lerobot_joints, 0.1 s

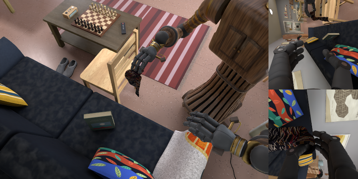R joints -3 28 132 30 -42 5, 585 -231 911, 93 33 -14, 14 2 99, 1, tips 0 -8 144, 23 8 146, 0 10 146, -23 8 146. L joints 40 24 102 86 -92 -35, 608 162 1022, 29 -88 -37, -11 36 -93, 55, tips 0 37 145, 23 -35 147, 0 -36 147, -23 -35 147. Torso joints 583. Camera 909 250 1688, -27 -43 -86, -83 56 -2
{"right_j1.pos": -3.1, "right_j2.pos": 28.2, "right_j3.pos": 132.1, "right_j4.pos": 30.4, "right_j5.pos": -41.7, "right_j6.pos": 5.0, "right_grip.pos": 1, "right_thumb_x.pos": 0.0, "right_thumb_y.pos": -8.5, "right_thumb_z.pos": 144.1, "right_index_x.pos": 23.0, "right_index_y.pos": 7.9, "right_index_z.pos": 146.5, "right_middle_x.pos": 0.0, "right_middle_y.pos": 10.2, "right_middle_z.pos": 146.1, "right_ring_x.pos": -23.0, "right_ring_y.pos": 7.9, "right_ring_z.pos": 146.5, "left_j1.pos": 39.7, "left_j2.pos": 24.3, "left_j3.pos": 101.9, "left_j4.pos": 86.5, "left_j5.pos": -91.9, "left_j6.pos": -35.3, "left_grip.pos": 43, "left_thumb_x.pos": 0.0, "left_thumb_y.pos": 36.9, "left_thumb_z.pos": 145.2, "left_index_x.pos": 23.0, "left_index_y.pos": -35.2, "left_index_z.pos": 146.6, "left_middle_x.pos": 0.0, "left_middle_y.pos": -35.5, "left_middle_z.pos": 146.8, "left_ring_x.pos": -23.0, "left_ring_y.pos": -35.2, "left_ring_z.pos": 146.9, "t1.pos": 583.0}

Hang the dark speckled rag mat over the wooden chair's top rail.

{"right_j1.pos": -7.5, "right_j2.pos": 27.8, "right_j3.pos": 133.6, "right_j4.pos": 16.1, "right_j5.pos": -43.1, "right_j6.pos": 15.9, "right_grip.pos": 0, "right_thumb_x.pos": 0.0, "right_thumb_y.pos": -4.3, "right_thumb_z.pos": 142.8, "right_index_x.pos": 23.0, "right_index_y.pos": 7.6, "right_index_z.pos": 146.3, "right_middle_x.pos": 0.0, "right_middle_y.pos": 3.0, "right_middle_z.pos": 143.1, "right_ring_x.pos": -23.0, "right_ring_y.pos": 7.6, "right_ring_z.pos": 146.3, "left_j1.pos": 39.7, "left_j2.pos": 24.3, "left_j3.pos": 101.8, "left_j4.pos": 86.5, "left_j5.pos": -91.9, "left_j6.pos": -35.4, "left_grip.pos": 44, "left_thumb_x.pos": 0.0, "left_thumb_y.pos": 37.6, "left_thumb_z.pos": 145.0, "left_index_x.pos": 23.0, "left_index_y.pos": -35.2, "left_index_z.pos": 146.6, "left_middle_x.pos": 0.0, "left_middle_y.pos": -35.3, "left_middle_z.pos": 146.5, "left_ring_x.pos": -23.0, "left_ring_y.pos": -35.6, "left_ring_z.pos": 147.0, "t1.pos": 583.0}
